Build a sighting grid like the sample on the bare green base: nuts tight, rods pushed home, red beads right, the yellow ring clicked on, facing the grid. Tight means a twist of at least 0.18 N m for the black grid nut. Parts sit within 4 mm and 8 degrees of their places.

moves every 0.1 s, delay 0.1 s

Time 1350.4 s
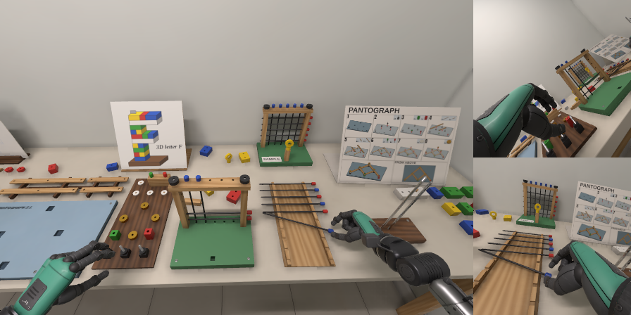C540 R578637332458584534529477593009t515530624i515564625m506543574r490540566l478539559e604590210 L427620300534566567469575442036t519484626i521433626m504433625r491467568l480467562e441594185 E500535

hold
R500502500500501499500
R499505500
R500508500
R501509501
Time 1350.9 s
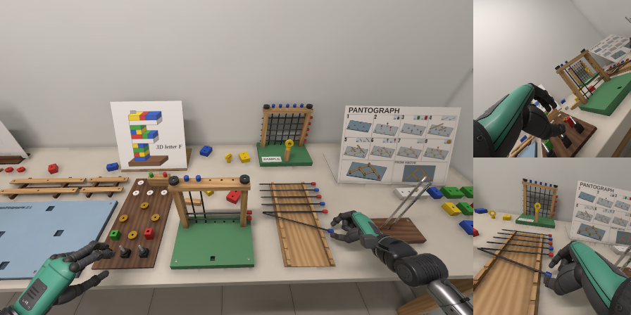C540 R577638332459585534530477593009t515530624i515564625m506543574r490540566l478539559e603591210 L427620300534566567469575442036t519484626i521433626m504433625r491467568l480467562e441594185 E500535

R501508502
R500507502
R500505501
R500503501
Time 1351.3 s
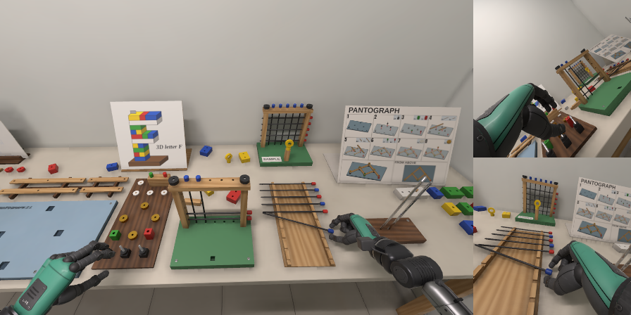C540 R578641333459585534530477593009t515530624i515564625m506543574r490540566l478539559e602592211 L427620300534566567469575442036t519484626i521433626m504433625r491467568l480467562e441594185 E500535

hold
R500501500
hold
hold
hold
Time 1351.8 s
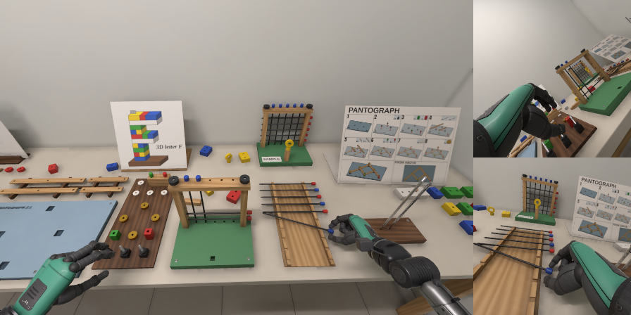C540 R578642333459585534530477593009t515530624i515564625m506543574r490540566l478539559e602592211 L427620300534566567469575442036t519484626i521433626m504433625r491467568l480467562e441594185 E500535

Rt500505500i500496500
hold
Rt500505500i500495500
Rt500505500i500495500
Rt500505500i500497500
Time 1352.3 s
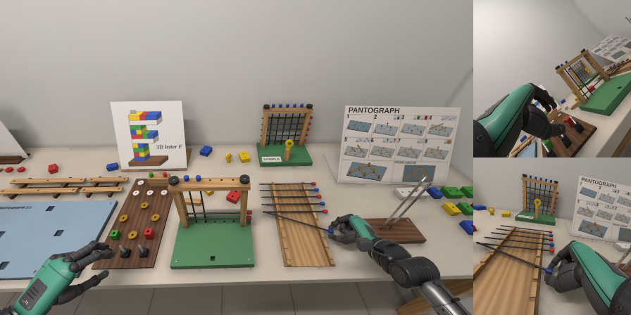C540 R578642333459585534530477593002t515534625i515560626m506543574r490540566l478539559e602592211 L427620300534566567469575442036t519484626i521433626m504433625r491467568l480467562e441594185 E500535

Rt500503499i500497499
Rt501506497i501493497m500500498r500501498l501500499
Rt501510496i502488496m500500497r500500497l501500497
R500498500t501511496i502489496
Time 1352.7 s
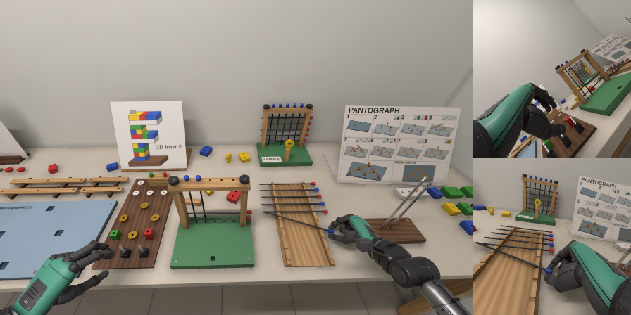C540 R578642333459585534530477593001t515535624i516559625m506543573r490540565l479539559e602592211 L427620300534566567469575442036t519484626i521433626m504433625r491467568l480467562e441594185 E500535

R500494500m500500497r500500497
R500490500m500500497r500500497l501501498
R500486500m500500497l501501498
R500485500m500500497r500500497l500501498
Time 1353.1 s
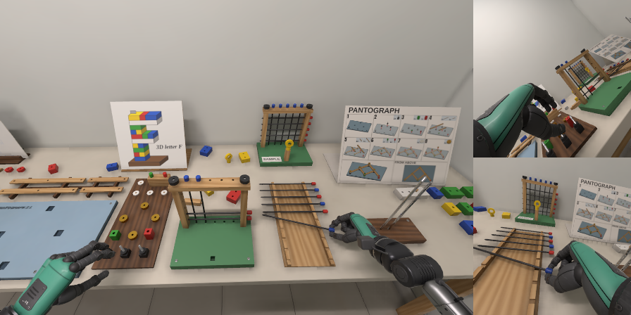C540 R578640333459585534530477593000t515536624i516558625m507544570r490540562l479540556e602592211 L427620300534566567469575442036t519484626i521433626m504433625r491467568l480467562e441594185 E500535

R500487500
R500489500m500500497r500501497l500500498
R500492500
R500495500t502510497m500500497r500501498l500501498
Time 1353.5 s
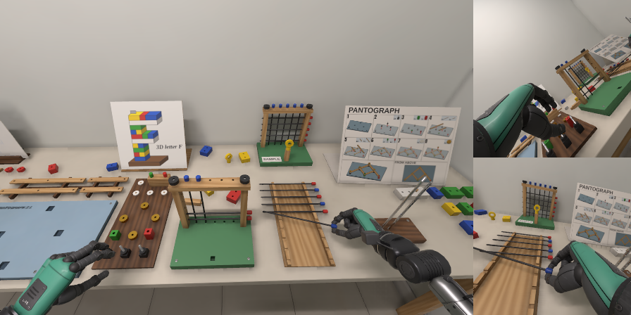C540 R578634333460585534530477593000t515536624i516558625m507544567r490541559l479540553e603591210 L427620300534566567469575442036t519484626i521433626m504433625r491467568l480467562e441594185 E500535

R500498500
R500499500
R500499500m500501498r499501499l500501499
hold
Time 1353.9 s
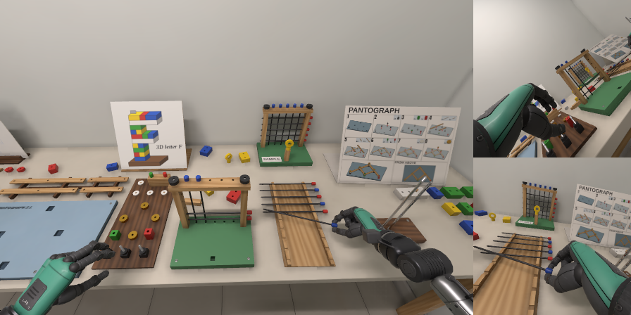C540 R578634333459585534530477593000t515536624i516558625m507544564r490541557l478541552e603591210 L427620300534566567469575442036t519484626i521433626m504433625r491467568l480467562e441594185 E500535

hold
Rr500501499
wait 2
R500485502501499499500
R500469505501498499500
R500455507501497499500
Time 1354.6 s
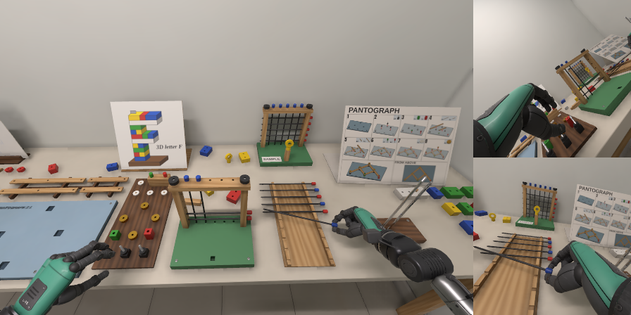C540 R578632333460585534529476593001t515536624i516558625m507545563r490543556l478542551e604590210 L427620300534566567469575442036t519484626i521433626m504433625r491467568l480467562e441594185 E500535

R499449507501497499500
R499445508501497499500
R500444508501497499500
R500444509501496498500
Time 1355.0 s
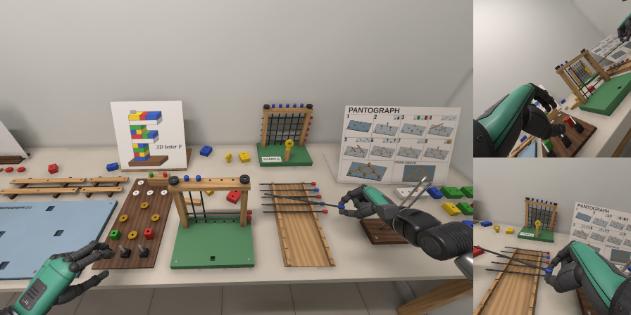C540 R578612336460585534525474593001t515536624i516558625m507545563r490543556l478542551e610586214 L427620300534566567469575442036t519484626i521433626m504433625r491467568l480467562e441594185 E500535

R500443509501496498500
R500443508501496499500e520478522
R500444508501497499500
R500444508501497499500
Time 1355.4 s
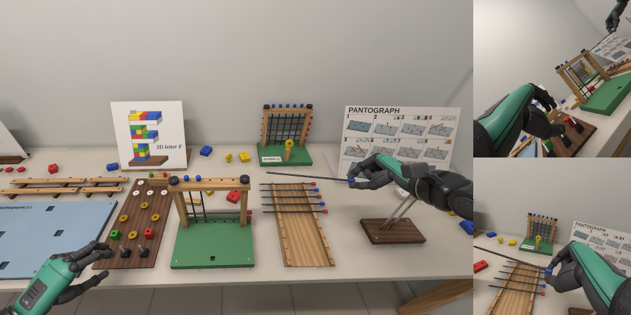C540 R578589339460585533520473594001t515536624i516558625m507545563r490543556l478542551e618578222 L427620300534566567469575442036t519484626i521433626m504433625r491467568l480467562e441594185 E500535

R500443509501496499500
R500444509501496499500
R499444508502496499500
R496445508502495498500e515455519
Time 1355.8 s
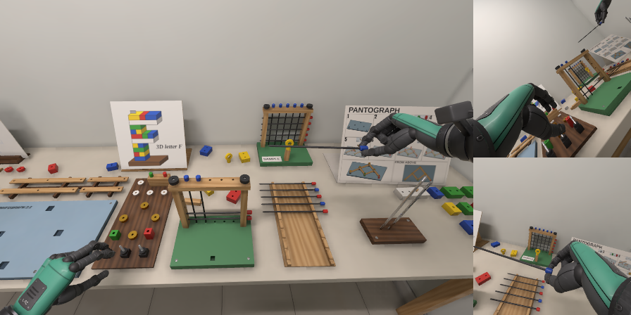C540 R577565343460586532515471595001t515536624i516558625m507545563r490543556l478542551e625567233 L427620300534566567469575442036t519484626i521433626m504433625r491467568l480467562e441594185 E500535

R492446509503494498500
R489454508504493497500e509452513
R487464506504492497500e500481519
R485470506505491497500e492510529
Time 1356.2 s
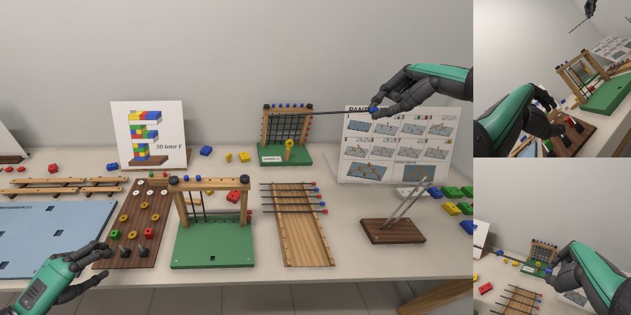C540 R574544346460586532506467594001t515536624i516558625m507545563r490543556l478542551e630547239 L427620300534566567469575442036t519484626i521433626m504433625r491467568l480467562e441594185 E500535

R477472507506489496500e485525540
R469475507508486494500
R464481506509484493500
R462488505510484493500
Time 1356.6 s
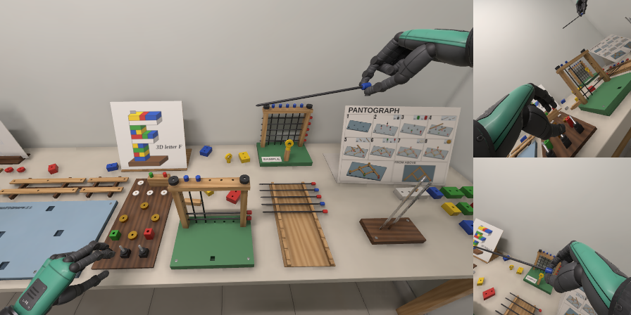C540 R566533348461586533489460591001t515536624i516558625m507545563r490543556l478542551e625553254 L427620300534566567469575442036t519484626i521433626m504433625r491467568l480467562e441594185 E500535

R463494503510484494500
R463498503510484494500
R464500503509484493500
R464500503510484493500
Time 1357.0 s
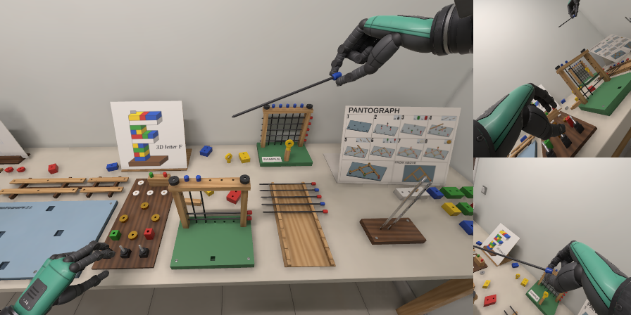C540 R551530350462585535464451580001t515536624i516558625m507545563r490543556l478542551e619556265 L427620300534566567469575442036t519484626i521433626m504433625r491467568l480467562e441595185 E500535

R465500503510484493500
R466500502511485494500
R467499502511485494500
R468500502511485494500
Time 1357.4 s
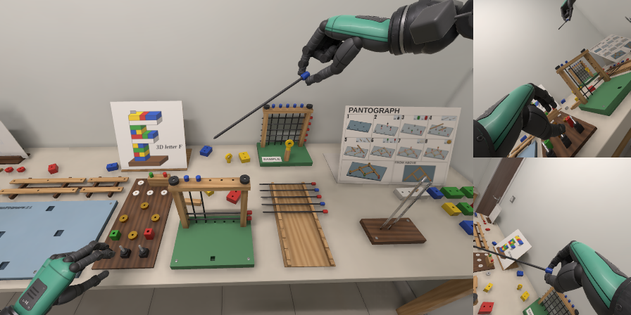C540 R536530351462584539443446562001t515536624i516558625m507545563r490543556l478542551e612559273 L427620300534566567469575442036t519484626i521433626m504433625r491467568l480467562e441594185 E500535

R468500502511485493500
R468501502512486493500
R469500502512486494500
R470500502512486494500
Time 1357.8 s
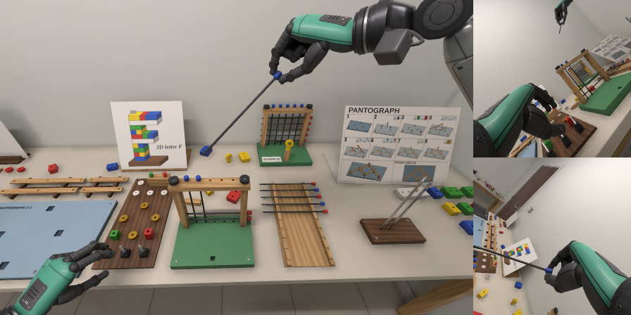C540 R523530353462581544427444539001t515536624i516558625m507545563r490543556l478542551e605560280 L427620300534566567469575442036t519484626i521433626m504433625r491467568l480467562e441594185 E500535

R471500502512486494500
R471500502513486494500
R472501501512486494500
R473500501513486493500
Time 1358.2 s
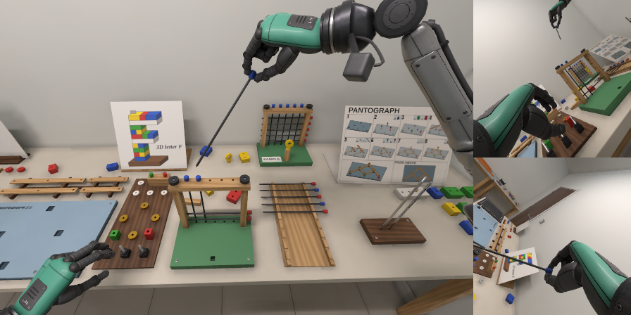C540 R510530354460577550416447514001t515536624i516558625m507545563r490543556l478542551e597560286 L427620300534566567469575442036t519484626i521433626m504433625r491467568l480467562e441595185 E500535

R474500500513487493500
R475500500513487494500
R476500498512486494500
R478500498513486494500
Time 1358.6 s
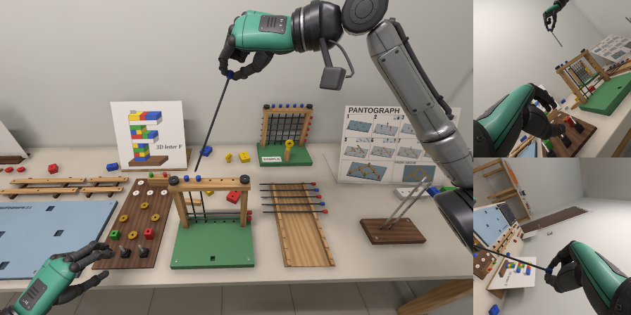C540 R499530354457571556411455488001t515536624i516558625m507545563r490543556l478542551e590559291 L427620300534566567469575442036t519484626i521433626m504433625r491467568l480467562e441595185 E500535

R479500496513487494500
R481501495513487494500
R484500492513486494500
R488501490513486494500
